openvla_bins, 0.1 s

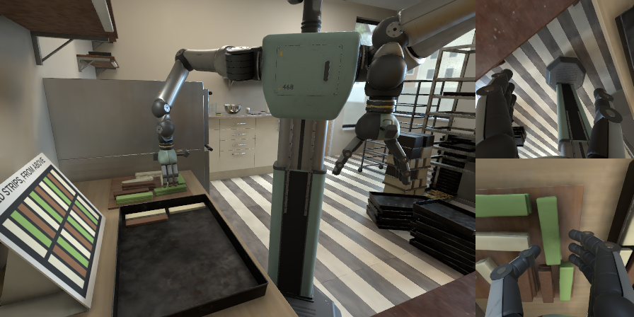R -305 98 1107, -2 96 28, 43 26 -86, 45, tips 0 -32 145, 23 31 147, 0 31 146, -23 31 147. L 326 34 621, -1 96 27, -96 -9 25, 126, tips 0 76 145, 23 -74 147, 0 -74 147, -23 -74 147. Base. Camera 472, 2 -96 -27

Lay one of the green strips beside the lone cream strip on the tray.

128 132 130 127 129 127 91 128 128 128 128 128 128 128 128 128 128 128 128 128 128 128 128 128 128 255 128 128 128 128 128 128 128 128 128 128 128 128 128 128 128
